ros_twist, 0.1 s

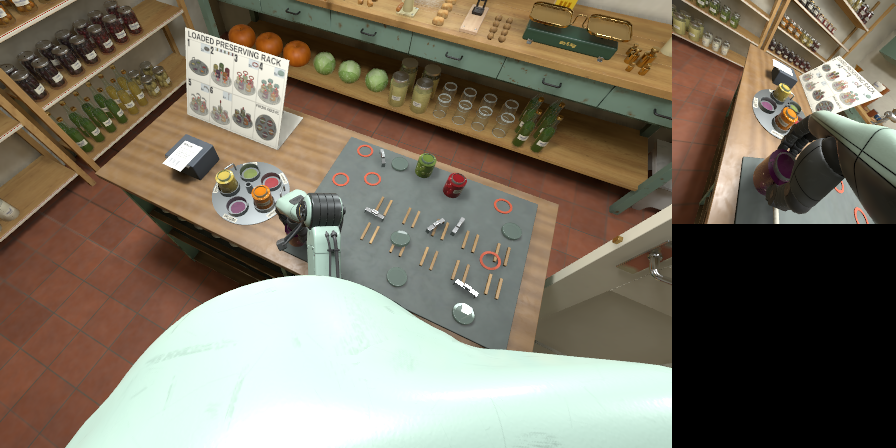R 527 -32 113, -1 -1 -100, 95 31 -1, 51, tips 20 20 149, 31 91 150, 8 90 150, -14 51 68. Head -17 60. Camera 94 -19 869, 48 -14 -87, -29 -96 0

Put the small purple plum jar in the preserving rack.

twist: {linear: {x: 0.137, y: 0.176, z: 0.000}, angular: {x: 0.06, y: -0.08, z: 0.54}}
gripper: {position: 0.036}
thumb: {thumb_x: 0.000, thumb_y: 0.000, thumb_z: 0.000}
index: {index_x: 0.000, index_y: 0.000, index_z: 0.000}
middle: {middle_x: 0.000, middle_y: 0.000, middle_z: 0.000}
ring: {ring_x: 0.000, ring_y: 0.000, ring_z: 0.000}
head: {pan: 0.00, tilt: 0.00}
